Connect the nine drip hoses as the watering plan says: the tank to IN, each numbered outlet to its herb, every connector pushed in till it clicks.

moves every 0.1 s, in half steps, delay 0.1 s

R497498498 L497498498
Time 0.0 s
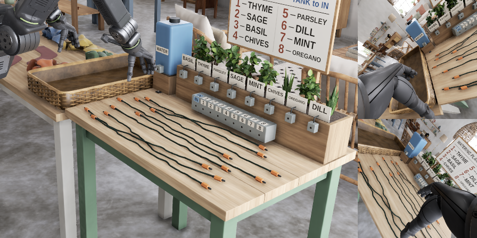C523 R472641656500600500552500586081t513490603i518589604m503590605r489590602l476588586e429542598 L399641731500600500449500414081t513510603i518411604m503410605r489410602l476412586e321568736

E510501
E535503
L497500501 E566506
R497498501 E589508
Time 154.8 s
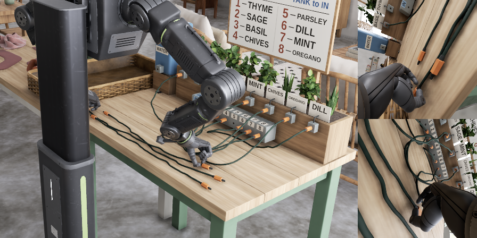C523 R528711630533591476557500582005t515526590i515552592m505537562r492534556l482533550e535622574 L415712740477591534417500444005t515474591i515447591m505464562r492466555l482467550e363614738

hold
hold
Li500500501
Rt500505500i500496500 Lt500495501i500504501
hold
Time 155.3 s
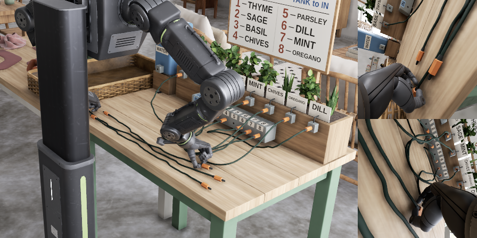C523 R529712630533591477557500582005t515526590i515552591m505537563r492534556l482533550e535622575 L416712740477591534417500444006t514474590i515447591m505464562r492466555l482467550e363615737

Ri500496500 Li500504500
Rt500503500i500496501 Lt501497500i501505501
Rt500497500i500496501
Rt501505497i501494497m500500499r500500499l500500499 Lt501499498i500503499
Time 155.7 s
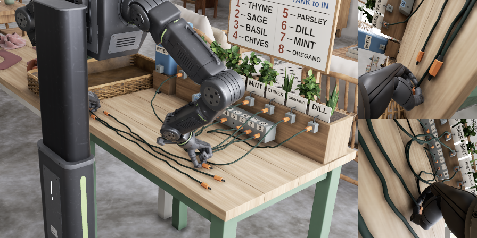C523 R529712631533591477557500582000t514531590i515549591m505537562r492534556l482533550e535622575 L416712740477591533417500444000t514469591i515451591m505464562r492466555l482467550e363615737

Rt502516490i503485490m500500497r500500497l500500498 L496504499t502488493i502512493m500500498r500500498l500500498
Rt504523485i505481485 Lt503481487i504518487m500500497l501500498
R497498497i504482487m500500497r500500497l501500498 L496498499t504479485i505519486r500500497l501500498
R497492497t503520487m500500497l501500498 L497492497t504480486i504519486m500500497l501499498
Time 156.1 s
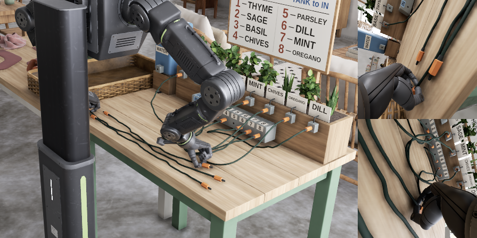C523 R529712630533591477557500582000t515532589i516547590m505537560r492534553l482533548e535623575 L416712740477591533417500444000t515468589i516453590m505464561r492466554l482467549e363615737

R497482500t503518489i504483489r500500498 L500482497t503482488i504517488r500500498
R496470502t502514492i503486492m500500497r500500498l500500498 L502472494t502486492i503514492m500500497r500500498l500500498
R491460505t502510495i502490495r500500498 L506460490t502490495i502510495r500500498l500500498
R484450510t502509495m500500498r500500498l500500498 L511450483t502491495i502509495m500500497r500500498
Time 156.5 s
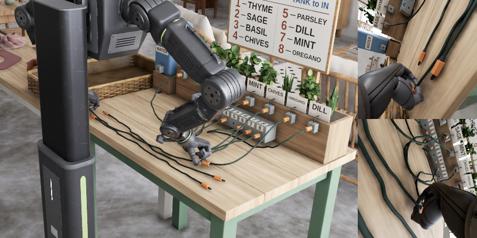C523 R528710631533591476557500582000t515533590i516547591m505537557r492534551l483533546e535621574 L416710739477592533417500444000t514468590i516453590m505464557r492466552l482467547e363613738

R484456510m500500498r500500498 L511454483t502489494i502511494r500500498l500500498
R489472507t502512493i503488493m500500498r500501498l500501498 L506472490t502487492i503513492m500500498r500500498
Rt502514491i503486491m500501498 Lt503484491i503515491m500499498r500499498l500499498
Rt502510495i502490495 Lt502489494i502511494
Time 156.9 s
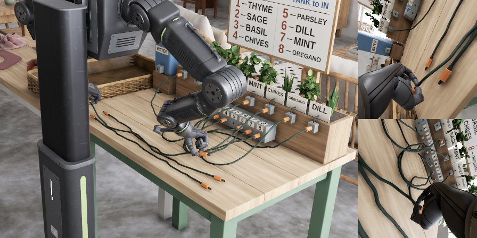C523 R526702632533591476557501582000t514532590i516547591m505537554r492534548l482533544e535619572 L417702737477591533417500444000t515468590i516453591m505464555r492466549l482467544e362609740

Rr499501499l500501499 Lt502490495i502510495
Lm500499499r500499499l500499499
Rr500501499
hold
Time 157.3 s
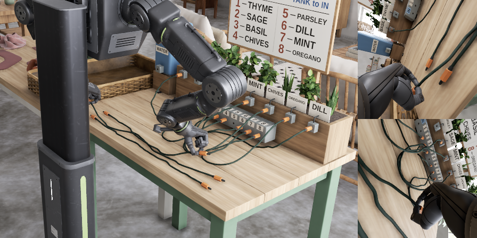C523 R526702632533591476557501582000t514532590i516547591m505538553r491535547l482535543e536619572 L417702737477591533417500444000t514468590i516454591m505462553r492465548l482465543e362609740

L501500498
hold
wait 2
R507492519500494500500 L518492515502506501500
R516484540497488500500 L537484534500512503500
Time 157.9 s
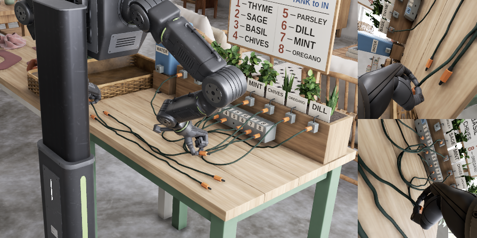C523 R526702632533591476557501582000t514532590i516547591m505538553r492535547l482535542e535619572 L418702737477591533417500444000t514468590i516454591m505462552r492465547l482465542e362609740

R527474564496480502500 L559476555500520503500
R534466581494474500500e530492536 L574470567499526504500
R538462595494470500500e534492544 L585466576500530506500
R535462598494468500500e534492550 L588462579500532506500t502488493i502511493r499499500
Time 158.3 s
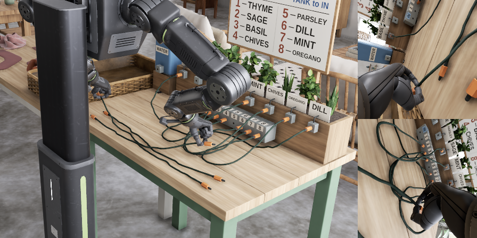C523 R531697644536591478545503589000t514532590i516547591m505538553r492535547l482535542e539619576 L429698747479591536411497455000t514468590i516454591m505462552r492465547l482465542e365607744

R527464601494466500500 L586462581500534506500t502486492i503513492
R517468604494464500500t502513493i503488493r499501500 L582462580500536506500t503484490i503515490
R505476606492464501500t502515491i503486491 L575466576500538506500t503482488i503516488
R492482609492462501500t503517489i504484489 L567468569499540507500t503480486i504518487
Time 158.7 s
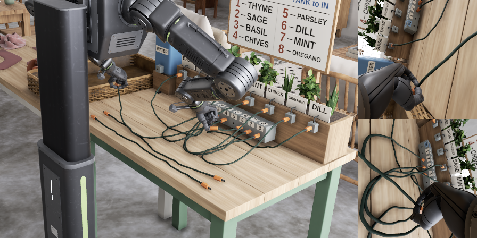C523 R536691663540590482525508596000t514532590i516546591m505538553r491536547l482535542e544618586 L444691762483590541403493476000t514468590i516454591m505462552r491464547l482465542e370604750

R479488605493462502500t503519487i504482487e519510589 L555474559499542507500t504478484i505519485
R468494604494460500500t504521486i505481486e514510593 L543476552499544507500
R458500600494460500500t504521485i505480485e507510597 L531482541500544506500
R449506598493460502500 L523484535502542507500t504479485
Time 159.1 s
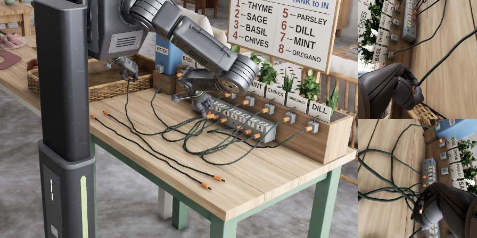C523 R532690683543589488501513599000t514533590i516546591m505538553r491536547l482535542e548620602 L455687773490589544401488502000t515468590i516454591m505462552r491464547l482465542e374602754

R444508597493462502500t504521485 L517488530501542508500
R446508596493462502500 L514488530501542508500
R446508596493462502500 L514490530499544507500
R446508596493462502500e481494607 L515490528499544507500
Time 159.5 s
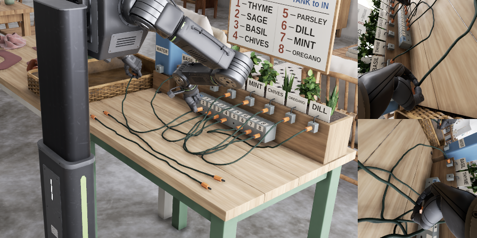C523 R522692702545589494477518596000t515533590i516546591m505538553r491536547l482535542e547623620 L458685779497589546406483528000t515468590i516454591m505462552r491464547l482465542e377599757

R444508597494462500500 L515488528501542508500
R447510597494460500500 L515488528501542508500
R460518597493462502500 L517490530501542508500
R475528594493464502500 L523492532499544507500
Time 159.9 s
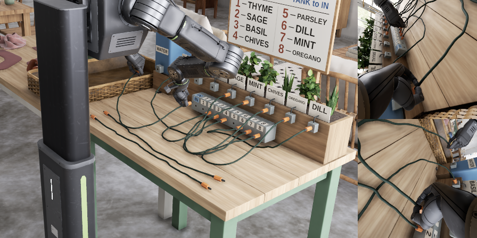C523 R513694720545589500455523586000t515533590i516546591m505538553r491536547l482535542e542622639 L461684785504589546417478552000t515468590i516454591m505462552r491464547l482465542e381598759

R500538584494470500500 L539498541499540507500
R523544569497478500500 L553504549500536506500
R534540547499486502500 L555508546500526506500
R534530528502492501500 L546508536500516503500
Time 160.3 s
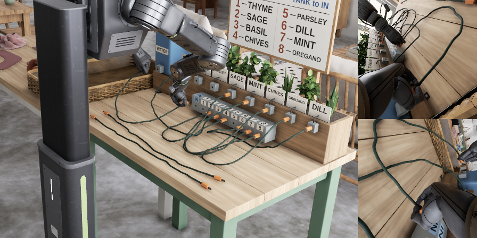C523 R513701736545589504440526576000t515533590i516546591m505538553r491536547l482535542e534620655 L468684794512590543433475570000t515468590i516454591m505462552r491464547l482465542e390603762

R521518512 L527504518502508501500
hold
Rt503520486i504482486 Lt503480486i504518487
Rt502516490i503485490m500500499 Lt502484491i503514491r500499499
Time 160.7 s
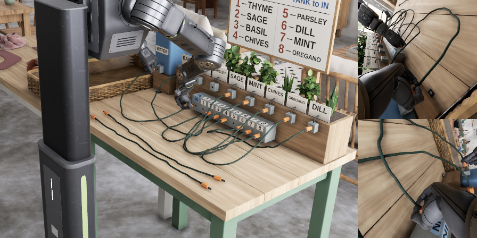C523 R517705739544590506438525574000t515533590i516546591m505538553r491536547l482535542e530620658 L473685797513590542437474574000t515468590i516454591m505462552r491464547l482465542e398608763

Rt501511494i502489494r500501499 Lt501489494i502510494m500500499
Rt502510494i502490494 Li502510495
hold
R501498496 Lm500500501
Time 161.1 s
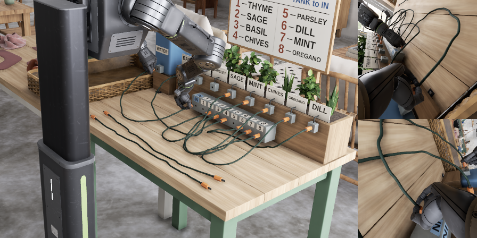C523 R517705739544590506438525575000t515532590i516546592m505538552r491537546l482535542e530620658 L473685797513589543437474574000t514468590i516454591m505462551r491463546l482465542e398608763

R501498493
hold
hold
hold
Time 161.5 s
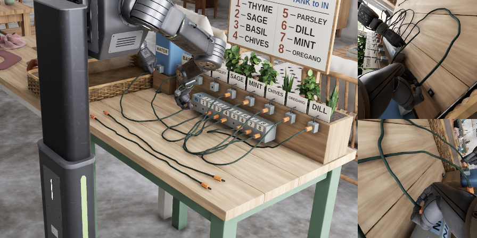C523 R517705738544590506438525575000t515532590i516546591m505538552r491537546l482535542e531620658 L473685797513589543437474574000t514468590i516454591m505462552r491463546l482465542e398608763

R500502497497500503500 L501500498497500503500
R503504497496502505500 L503502500494498508500e526502506
R503504497496504505500 L503504500494498508500
R503502497 L504502498495498506500
R504500498 L503502500
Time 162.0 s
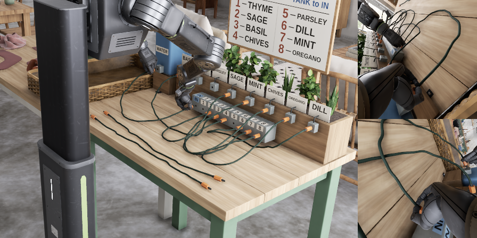C523 R517705738542591504439525575000t515532590i516546591m505538552r491537546l482535542e530620659 L473686798510591540438474574000t514468590i516454591m505462552r491463546l482465542e400608763

R504498501 L504498501
R506498502 L507498504
R507498504 L509498505
R509496505 L510496503
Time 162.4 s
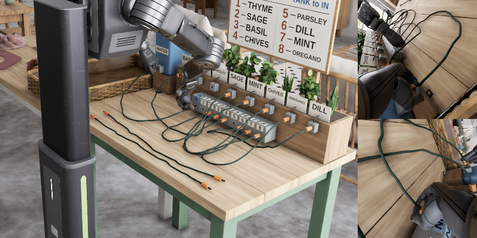C523 R518706739542591503439525575000t515532590i516546591m505538552r491537546l482535542e529621659 L474686798509592539438474574000t514468590i516454591m505462552r491463546l482465542e402608763

R508496506 L510494503
R505496504
Rt501512493i502489493m500500501r500499501 L504494501t502487492i503512492
Rt502515492i503487492 Lt502485491i503514491
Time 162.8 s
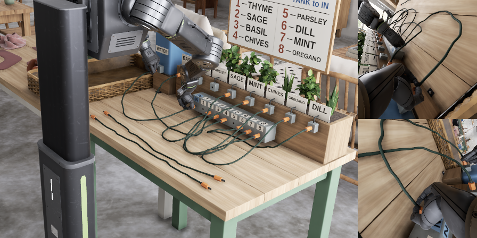C523 R519705740542591503439525575000t515532590i516546591m505538552r491537546l482535542e529620660 L475686799509592539438474574000t515468590i516454591m505462552r491463546l482465542e404609763

Rt502517490i503485490 Lt503483489i504516489
Rt502519488i503483488 Lt503481487i504518487
Rt503521485i504481485 Lt504478484i505520484
R503498500502498494500t504522485i505480485 L506496500
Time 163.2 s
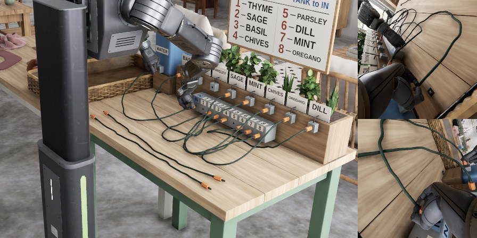C523 R519705740542591503439525575000t515532590i516546591m505538553r491536547l482535542e528620660 L475686799508592539438474574000t515468590i516454591m505462552r491463546l482465542e404609763

R504498501506494490500 L507496501
R506498502509494486500 L509496502
R509498505512494486500e503496500 L512496505
R512498507 L514496509
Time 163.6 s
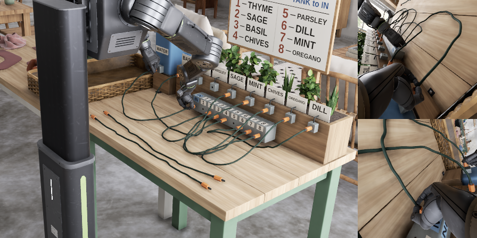C523 R519705740546588507438527574000t515532590i516546591m505538553r491536547l482535542e529621660 L476686799508592539438474574000t515468590i516454591m505462552r491463546l482465542e404609763

R514500509504496495500 L515498510502500501500
R517498511 L517498511
R519500511 L518500513
R522500514 L521500512
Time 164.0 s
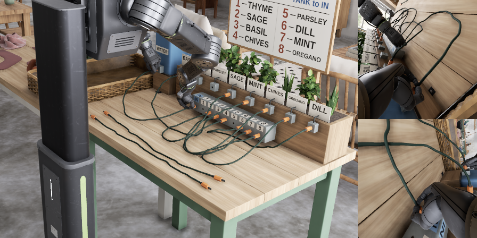C523 R520705741549586511438526574000t515532590i516546591m505538553r491536547l482535542e528620661 L477686800508592539438474574000t515468590i516454591m505462552r491463546l482465542e407609763

R524502512 L521500515
R524502512e494504500
hold
L516500509
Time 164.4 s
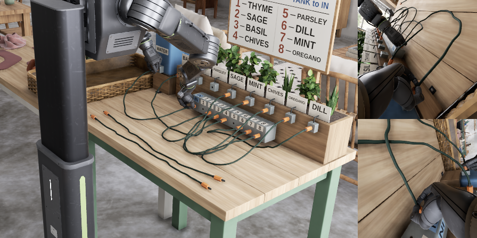C523 R520705742549586511437526573000t516532589i516546591m505538553r491536547l482535542e527620661 L478686801508592539438474574000t515468590i516454591m505462552r491463546l482465542e409610763

hold
hold
R517500504t502519488i504483488l500500501
R511500499t500509495i502492495m500499504r500500502
R505500497t499497500i499504500m500499507r500498507l501499504
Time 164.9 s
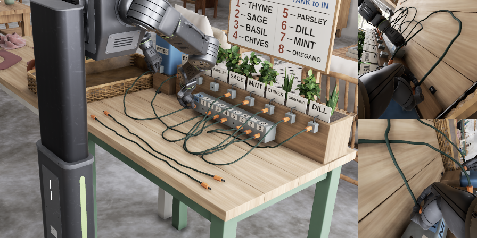C523 R520705742550586511437526573000t516532589i516546591m505538553r491536547l482535543e527621661 L478686801508591540438473574000t515468590i516454591m505462552r491463546l482465542e409610763

R501502496t498493501i497508501m500501507r500499505l501498506
Rt498492502i495508501m500500505
Rm500500503r500500502l500499503 Lt502479486i504519486
R501498498t499498500i499502500
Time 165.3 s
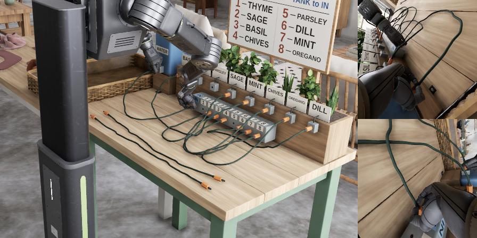C523 R521705741550586511438527574006t515526590i515553592m506537560r491535553l482533548e529621660 L478686801508592539438473574000t517468589i516454590m505462552r491463546l482465542e408610764

R503494500l500500501
R503488500t500501500i500499500r500500501
R502482501
R502474507499502504500
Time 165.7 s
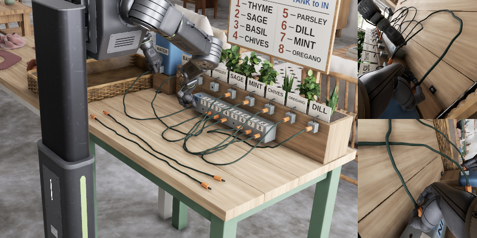C523 R521704741550586511438527574009t514524591i514555592m506537562r492534554l482533550e529620659 L478686801508592539438473574000t517468589i516454590m505462552r491463546l482465542e409610764

R502470513498504506500
R504470517496504507500
R503474515496502505500
R502484510
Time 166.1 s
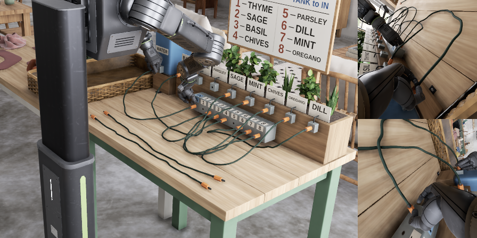C523 R520699743548587509438526574008t514525591i515554592m506537562r492534555l482533550e531618660 L478686801508592539438473574000t517468589i516454590m505462552r491463546l482465542e409610763

R503492505499500502500
R504498501
hold
hold
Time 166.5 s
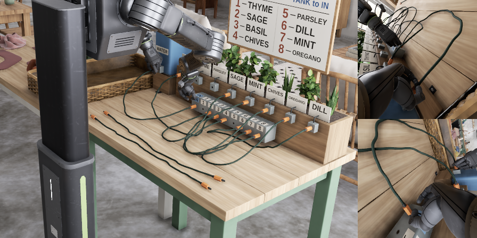C523 R520697744547588508438526574008t514525591i515554592m506537562r492534555l482533550e531616661 L478686801508592539438473574000t517468589i516454590m505462552r491463546l482465542e408610763

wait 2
R506502502
hold
R506502502
hold
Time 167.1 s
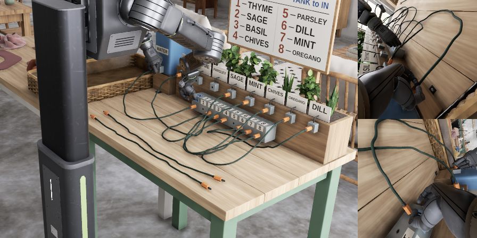C523 R521697745547588508438526574008t514525591i515554592m506537562r492534555l482533550e531616661 L478686801508592539438473574000t517468589i516454590m505462552r491463546l482465542e408610763

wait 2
R501504498
R496510486
R492518475
R494522476
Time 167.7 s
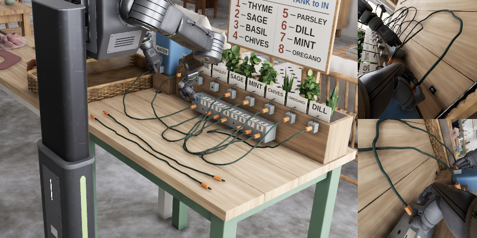C523 R520698743547588508438526574008t514525591i515554592m506537562r492534555l482533550e531617661 L478686801508592539438474574000t517468589i516454590m505462552r491463546l482465542e409610763

R500524487
R505522497499498502500
R507520501
R507518501
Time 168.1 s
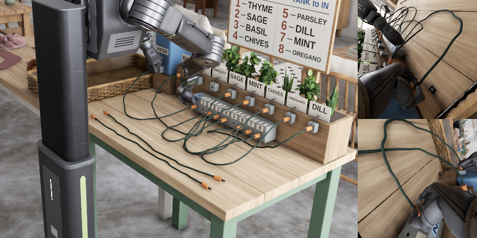C523 R520701741546588508438526574008t514525591i515554592m506537562r492534555l482533550e531619659 L478686801508592539438473574000t517468589i516454590m505462552r491463546l482465542e409610763

R506518500
R504514501
R504510501
hold
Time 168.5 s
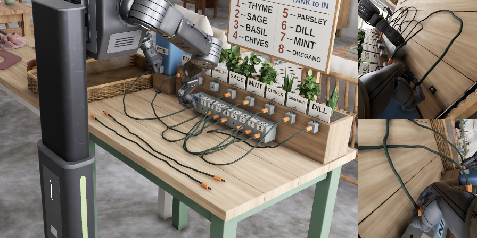C523 R520704741546588508438526574008t514525591i515554592m506537562r492534555l482533550e529620660 L478686801508592539438473574000t517468589i516454590m505462552r491463546l482465542e409610763

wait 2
Rt500504500i501495500
hold
Ri500495500
Ri500495500
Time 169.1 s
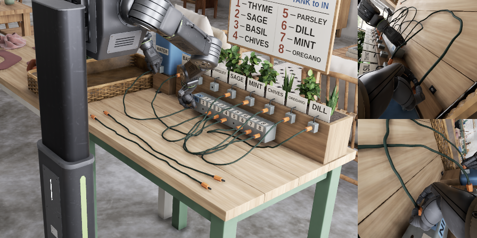C523 R520705741546588508438526574004t514527591i515551592m506537562r492534555l482533550e528621660 L478686801508592539438473574000t517468589i516454590m505462552r491463546l482465542e409610763

Rt500501500i500495500
Rt500503500i500499500
Rt500504499
Rt500504497i501494497
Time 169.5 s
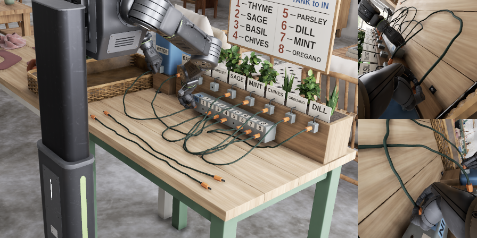C523 R520705741546588508438526574000t514529591i515547593m506537562r492534555l482533550e528621660 L478686801508592539438473574000t517468589i516454590m505462552r491463546l482465542e409610763

Rt502512492i503485491m500500498r500500498l500500498
Rt503519486i505479484m500500497l501500498
Rt503522484i505478482r500500498
Rt503519488i504481486m500500497r500500498l501501498
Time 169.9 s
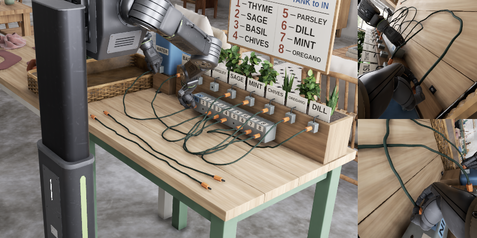C523 R520705741546588508438526574000t515530591i516546592m506537560r492534553l482533548e528621660 L478686801508592539438474574000t517468589i516454590m505462552r491463546l482465542e409610763

Rt502514492i503486490r500500498
Rt501511494i502488493m500500497r500500498l500500498
Rr500500498l500500498
Rm500500498r500500498
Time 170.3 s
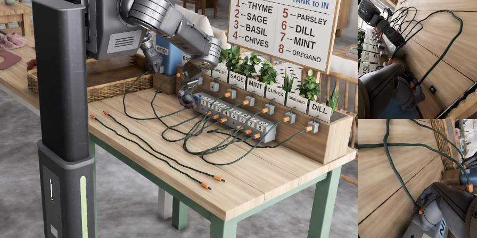C523 R520705741546588508438526574000t515531590i516545592m506537557r492534551l482534546e528621660 L478686801508592539438473574000t517468589i516454590m505462552r491463546l482465542e408610763

R503502500501500498500m500500498r500500498l500500498
R502502501503500497500
R503502503505500494500m500500498r500501498l500501498
R505502504505498494500
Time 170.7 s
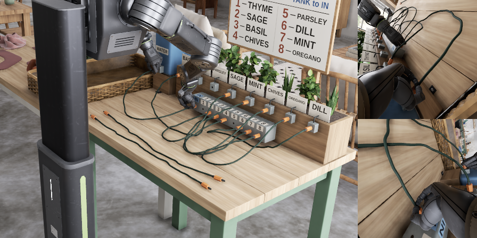C523 R520705741547588509438526574000t515530590i516545592m506537554r492534549l482533544e528621660 L478686801508592539438473574000t517468589i516454590m505462552r491463546l482465542e409610763

R509502505507498495500
R512504507t501514493i502486491m500501499r500501499l500501500
R514504509t502516491i503484489
R515502510500500500500t502518489i504483487
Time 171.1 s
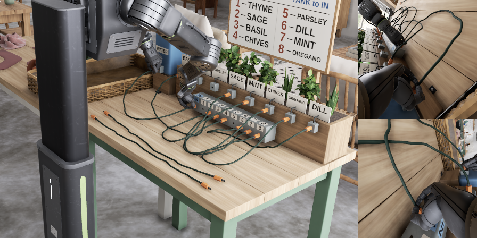C523 R521705742550586512438525574000t515530590i516545592m506537553r492535547l482535543e528622659 L478686801508592539438473574000t517468589i516454590m505462552r491463546l482465542e409610763

R518502510t502520487i504481485
R518502510t502522485i505480483
R519500508i505479483
R519500508
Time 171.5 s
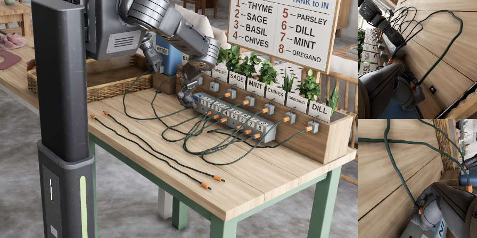C523 R521705743549586512438525574000t516530590i516545592m506538552r492536547l482535543e527622660 L478686801508591540438473574000t517468589i516454590m505462552r491463546l482465542e409610763

Rt502522485
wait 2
R513500503t502520487i504481485m500500501r500500501 L510498503t501481488i503518488m500501501r500501501l500500501
R508500499t500511494i502491493m500499504r500500503l500500502 L507498501t499491495i501508495m500501504r500502503l501501503
R505502497t498499500i499504499m500499508r500498507l501497504 L506500500t498503500i499496500m500501507r500501505l500501504
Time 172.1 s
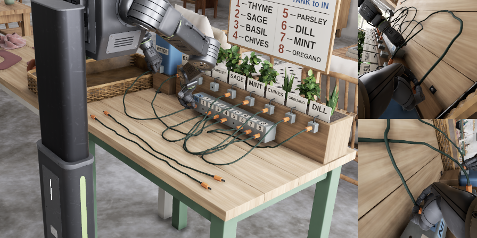C523 R521705743550586512438525574000t516531590i516545592m506538553r492536548l482535543e527622660 L478686801508591540438473574000t517468589i516454591m505462553r491464547l481465543e409610763

R504502495t499494501i499509500r500499505l501498506 L506500500t498508502i499492501m500501505r500501505l501502506
R501498496t499493502i499510501m500500505 L501498498t498508501i499491501m500500502
R495496493t499493501i499509501r500500502l500500503 L497494495t498507501i499493501m500500502
R488486487t499497500i499503500m500500502 L489484488i500498500m500500504r500500502
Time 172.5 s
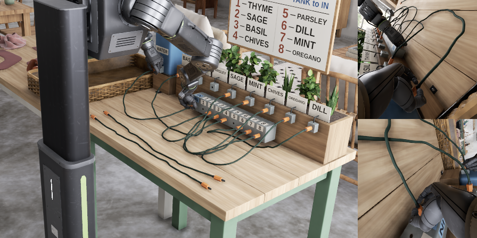C523 R522705742550586512438526574008t515525591i515554592m506537561r492535553l482533549e528622659 L479686802508591540438474574008t516475590i515446591m505463559r491465553l482467549e408610764

R480476480t499500500i500499500 L480476480t499501500i500501500l500500501
R477460465500508500500t500501500r500499501 L467470465500494497500t500499500
R472444450502514501500 L456466447501486496500t501498500r500500501
R471430429504522501500 L446460428501476496500
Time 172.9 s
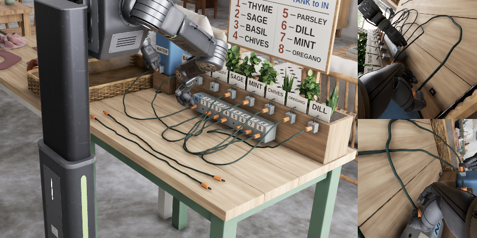C523 R518701739550586511440525576009t514524591i515555592m506537562r492534555l482533550e532621656 L475682798508591540436474572010t514477590i515445591m505464563r491465554l482467550e402607764

R474424413507528501500t500501500 L437460416501468496500t500499500r500501501
R487438395507534501500 L440470413501462493500
R501460383507538501500 L449486418499460492500
R516482375506540502500e528516398 L461502428501458490500
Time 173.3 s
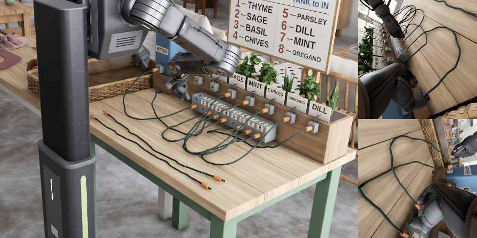C523 R514689722551586506454521586008t514525591i515554592m506537562r492533555l482533550e541621643 L464676784502590543422475557008t514476590i515446591m505464563r491466555l482467550e384597761

R526498373506540502500e522514393 L469512437501458490500
R532504372506538502500e517510389 L475518440501458490500
R533506371507538501500e510508386 L475520443499458492500
R531506370506538500500e503504385 L475520443501458493500
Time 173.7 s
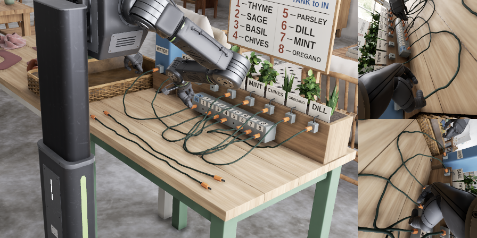C523 R519687700550587498476516596008t514525591i515554592m506537562r492533555l482533550e545624623 L458679773496590543408480534008t514476590i515446591m505464563r491466555l482467550e377593758

R531508370506538500500e499496387 L475518445502458491500
R531508370507538501500e494488386 L477518444503458490500
R533508371507540501500e490480387 L477518444503458490500
R533508371506540502500e488472390 L475520445502456491500
